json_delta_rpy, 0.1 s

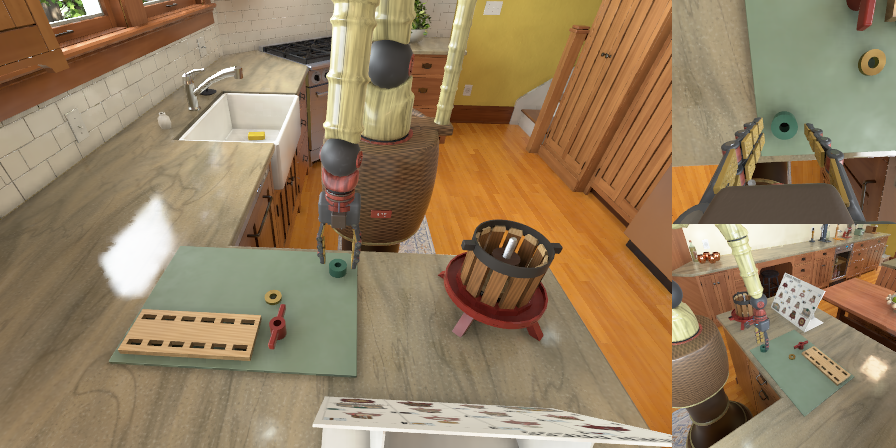R 407 -127 62, 0 0 -100, -4 -100 0, 65. Base. Camera 1028 -127 653, -79 -1 -62, -2 100 1

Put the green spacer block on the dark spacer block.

{"arm": {"position": {"x": -0.3, "y": -0.6, "z": -7.8}}}
